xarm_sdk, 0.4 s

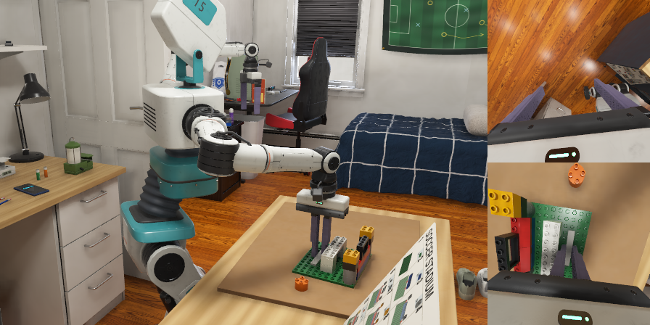R 259 -520 35, 1 0 -100, -62 79 -1, 14. L 477 403 266, 0 0 -100, 0 -100 0, 128. Base. Camera -394 -1460 610, 40 87 -28, 91 -41 1
right.set_servo_cartesian([259.0, -519.9, 34.8, -179.6, 0.1, -141.8])
right.set_gripper_position(95)
left.set_servo_cartesian([476.8, 403.0, 266.1, 179.9, -0.1, 0.1])
left.set_gripper_position(850)
base.move(0.0, 0.0, 0.0)

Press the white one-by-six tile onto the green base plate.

right.set_servo_cartesian([258.8, -520.1, 35.1, -180.0, -0.3, -141.8])
right.set_gripper_position(195)
left.set_servo_cartesian([477.5, 401.9, 267.1, 180.0, 0.0, 0.1])
